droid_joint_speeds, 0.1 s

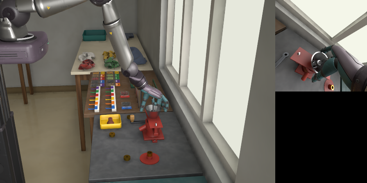R joints 8 78 12 84 21 -21 -31, 629 21 144, 0 -2 -100, 100 -1 0, 96, tips 15 -11 123, 24 104 125, 6 105 126, -10 40 61, -21 39 55. Torso joints 971. Base. Camera 423 -1215 751, 10 92 -38, 99 -10 0

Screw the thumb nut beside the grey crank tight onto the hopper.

[-0.04, -0.31, -0.05, 0.23, 0.10, 0.07, 0.01, 0.00, 0.000, 0.055, 0.005, 0.001, -0.058, 0.005, 0.001, -0.049, 0.003, 0.003, -0.003, 0.029, 0.000, 0.001, 0.018, 0.000, 0.000, 0.000, 0.00]
